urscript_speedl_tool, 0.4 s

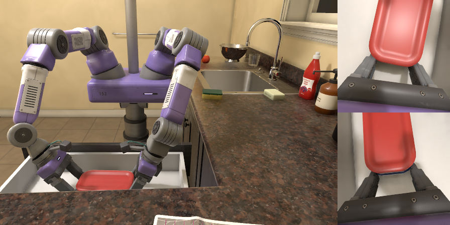R -278 511 567, 58 81 1, 4 -1 -100, 72. L -107 513 570, -48 88 -2, -4 0 100, 72. Camera 1304, 1 41 91, 100 -2 0

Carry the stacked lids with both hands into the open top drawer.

speedl(in_tool([-0.012, -0.001, 0.017, 0.00, 0.00, 0.00]), a=5) # right
rq_move(65) # right
speedl(in_tool([-0.009, 0.001, 0.019, 0.00, 0.00, 0.00]), a=5) # left
rq_move(67) # left
